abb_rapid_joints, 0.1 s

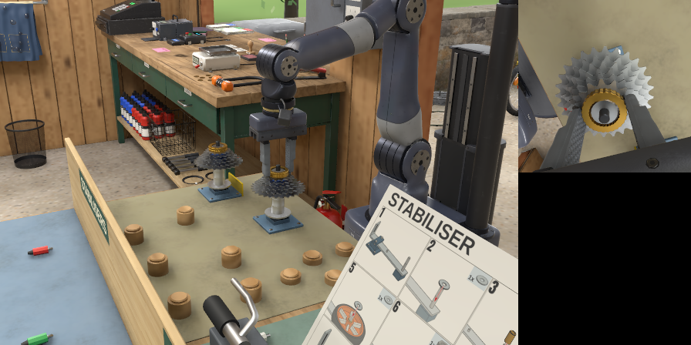R joints -7 14 86 0 81 -80, 440 45 1011, -1 -1 -100, 100 -5 -1, 44. Torso joints 403. Base. Camera 988 1044 1457, -42 -83 -37, -89 45 -1
MoveAbsJ [-6.9,13.7,85.8,-0.2,80.9,-80.2], vmax, fine, tool0;
g_MoveTo 43.8;
Set_torso [403.3];
Set_base [0.0,0.0,0.0];

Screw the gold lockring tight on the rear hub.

MoveAbsJ [-7.0,13.6,85.9,-0.3,80.7,-52.6], vmax, fine, tool0;
g_MoveTo 32.9;
Set_base [0.1,0.0,0.0];
